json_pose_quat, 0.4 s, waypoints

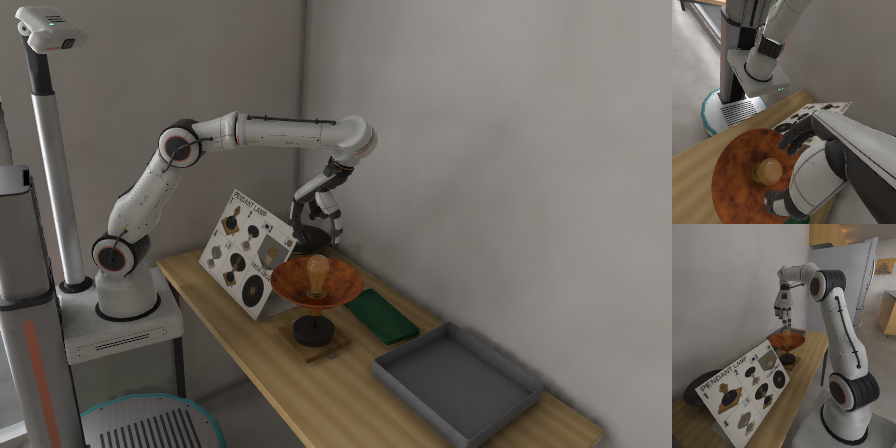R 510 -266 338, 11 -20 -97, -47 85 -23, 78, tips 22 17 177, 34 116 178, 9 116 178, -15 57 94, -30 55 84. Camera -58 -1252 905, 48 77 -42, 86 -50 8
{"arm": {"position": [0.510, -0.266, 0.338], "rotation": [0.028, -0.250, 0.961, -0.114], "gripper": 0.078, "thumb": [0.022, 0.017, 0.177], "index": [0.034, 0.116, 0.178], "middle": [0.009, 0.116, 0.178], "ring": [-0.015, 0.057, 0.094], "little": [-0.030, 0.055, 0.084]}}

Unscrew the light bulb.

{"arm": {"position": [0.513, -0.260, 0.303], "rotation": [0.028, -0.254, 0.960, -0.113], "gripper": 0.063, "thumb": [0.022, 0.030, 0.176], "index": [0.034, 0.109, 0.178], "middle": [0.009, 0.109, 0.177], "ring": [-0.015, 0.058, 0.091], "little": [-0.030, 0.056, 0.082]}}
